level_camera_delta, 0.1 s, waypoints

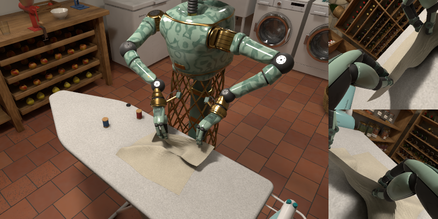R 1 680 722, 25 94 -25, -29 -17 -94, 0, tips 15 30 105, 18 42 105, 3 39 105. L 130 668 679, -20 95 -23, 62 31 72, 0, tips 14 -34 105, 16 -44 106, 4 -42 106. Camera 1618, 0 61 80, 100 0 0

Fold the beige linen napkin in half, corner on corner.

R483496514498508498501t498506498i500496499m500499499 L500500500500500500500t500484494i501511496m500505497
